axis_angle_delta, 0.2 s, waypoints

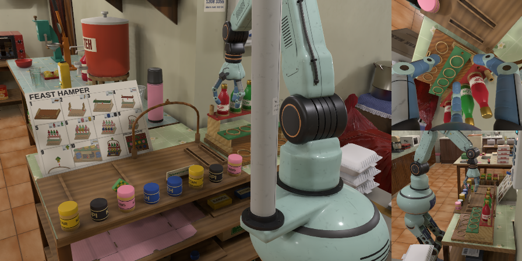R 429 -126 237, 1 0 -100, 100 -3 1, 68, tips 0 -42 147, 36 21 147, -36 21 147. Base. Camera -491 666 634, 75 -52 -40, -56 -83 3

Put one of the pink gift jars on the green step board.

position: -4.0 2.1 -2.9; rotation: 0.50 0.86 0.04 0.3; gripper: 6.8; thumb: 0.0 0.0 0.0; index: 0.0 0.0 0.0; middle: 0.0 0.0 0.0
base: 0.0 0.0 0.0
